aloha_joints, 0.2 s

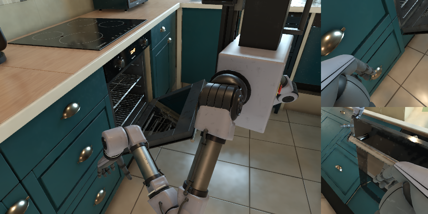R joints -40 32 106 137 -38 -122, 241 -197 366, 49 49 -72, 50 52 69, 96, tips 15 -13 123, 26 106 124, 5 104 126, -16 109 120, -40 102 103. L joints -7 40 133 38 -97 23, 362 355 529, -31 0 -95, -95 8 31, 96, tips 15 12 123, 26 -105 124, 5 -106 125, -16 -106 122, -40 -102 103. Torso joints 70. Base. Camera -92 728 1219, 45 -69 -56, -85 -52 -4
[-0.126, 0.694, 2.326, 0.663, -1.699, 0.408, 1.00, 0.015, 0.012, 0.123, 0.026, -0.105, 0.124, 0.005, -0.106, 0.125, -0.016, -0.106, 0.122, -0.040, -0.102, 0.103, -0.706, 0.557, 1.849, 2.384, -0.666, -2.129, 1.00, 0.015, -0.013, 0.123, 0.026, 0.106, 0.124, 0.005, 0.104, 0.126, -0.016, 0.109, 0.120, -0.040, 0.102, 0.103, 0.070, 0.000, 0.000, 0.000]

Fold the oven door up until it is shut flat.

[-0.109, 0.668, 2.318, 0.648, -1.717, 0.390, 1.00, 0.015, 0.012, 0.123, 0.026, -0.105, 0.124, 0.005, -0.106, 0.125, -0.016, -0.106, 0.122, -0.040, -0.102, 0.103, -0.688, 0.633, 1.949, 2.482, -0.608, -2.103, 1.00, 0.015, -0.013, 0.123, 0.026, 0.105, 0.124, 0.005, 0.114, 0.122, -0.016, 0.109, 0.120, -0.040, 0.102, 0.104, 0.070, 0.000, 0.000, 0.000]
